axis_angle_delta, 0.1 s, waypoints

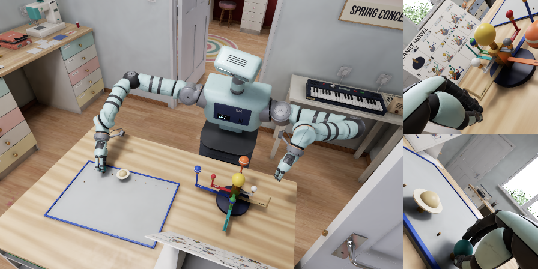R 589 -473 38, 33 9 -94, 91 25 34, 22, tips 13 20 104, 20 55 105, 5 55 105. L 469 255 132, 0 0 -100, -95 30 0, 0, tips 13 -35 104, 20 -42 105, 5 -41 105. Base. Camera 1153 86 888, -72 -17 -67, -28 96 7

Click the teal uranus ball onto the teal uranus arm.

right position: 0.0 0.0 1.5; rotation: 0.28 0.11 -0.95 1.0; gripper: 0.8; thumb: 0.1 1.0 -0.2; index: 0.0 -0.4 -0.2; middle: 0.0 -0.6 -0.2
left position: 0.0 0.0 0.0; rotation: -0.57 -0.82 -0.05 0.2; gripper: 0.0; thumb: 0.0 -0.3 -0.1; index: -0.1 0.2 -0.1; middle: 0.0 0.2 -0.1
base: 0.0 0.0 0.0
